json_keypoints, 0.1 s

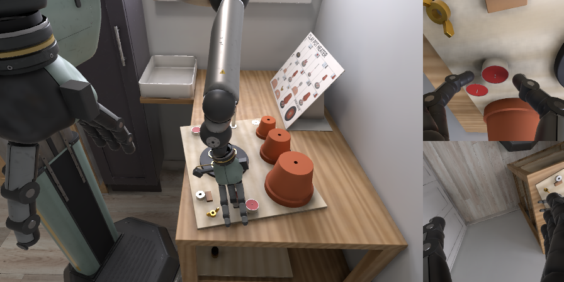R 375 -280 409, 0 0 -100, 0 100 0, 126, tips 0 -75 145, 23 74 147, 0 74 147, -23 74 147. L 522 50 41, 29 6 -96, -22 97 0, 50, tips 0 35 145, 23 -103 129, 0 -33 147, -23 -103 129. Base. Camera 587 -430 642, -22 73 -64, 95 30 1
{"right": {"points": [375.4, -279.9, 529.1, 375.1, -352.9, 409.1, 375.1, -206.8, 409.1], "thumb": [0.0, -75.3, 145.1], "index": [23.0, 73.7, 146.7], "middle": [0.0, 73.7, 146.7], "ring": [-23.0, 73.7, 146.7]}, "left": {"points": [488.1, 42.3, 155.6, 514.5, 84.2, 40.8, 530.2, 15.9, 40.8], "thumb": [0.0, 34.7, 145.0], "index": [23.0, -102.6, 128.9], "middle": [0.0, -33.1, 146.6], "ring": [-23.0, -102.9, 129.0]}, "base": [0.0, 0.0, 0.000]}

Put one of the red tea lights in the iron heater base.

{"right": {"points": [375.6, -280.2, 529.0, 375.2, -353.3, 409.0, 375.2, -207.2, 409.0], "index": [23.0, 73.6, 146.8], "middle": [0.0, 73.6, 146.8]}, "left": {"points": [487.9, 41.9, 150.6, 515.4, 78.4, 35.8, 528.7, 20.7, 35.9], "thumb": [0.0, 27.6, 145.0], "index": [23.0, -102.7, 128.8], "middle": [0.0, -26.1, 146.6], "ring": [-23.0, -102.5, 128.7]}, "base": [0.0, 0.2, 0.000]}
